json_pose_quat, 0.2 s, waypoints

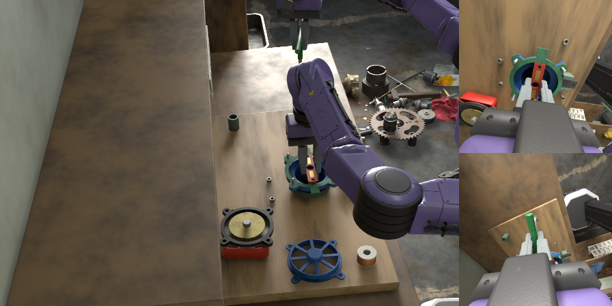R 452 -339 215, 0 0 -100, -99 17 0, 11. L 450 -66 75, 0 0 -100, -100 -7 0, 19. Base. Camera 538 1027 982, 6 -78 -62, -100 -1 -7
{"right": {"position": [0.452, -0.339, 0.215], "rotation": [0.000, -0.644, 0.765, 0.001], "gripper": 0.011}, "left": {"position": [0.450, -0.066, 0.075], "rotation": [0.000, -0.730, 0.683, -0.001], "gripper": 0.019}, "base": [0.000, 0.000, 0.000]}

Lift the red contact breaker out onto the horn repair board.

{"right": {"position": [0.452, -0.339, 0.216], "gripper": 0.000}, "left": {"position": [0.450, -0.063, 0.075], "gripper": 0.000}}
